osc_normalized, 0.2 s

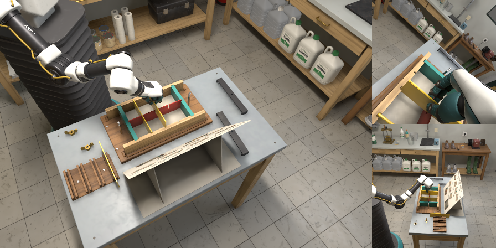R 590 -220 112, 3 2 -100, 63 77 4, 0, tips 15 39 124, 23 54 125, 6 52 126, -10 43 56, -22 42 51. Base. Camera 878 -853 970, -12 55 -83, 96 27 4

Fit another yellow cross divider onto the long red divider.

[-0.004, 0.003, -0.005, 0.000, 0.000, 0.000, 1.00, 0.000, 0.000, 0.000, 0.000, 0.000, 0.000, 0.000, 0.000, 0.000, 0.000, 0.000, 0.000, 0.000, 0.000, 0.000, 0.000, 0.000, 0.000]
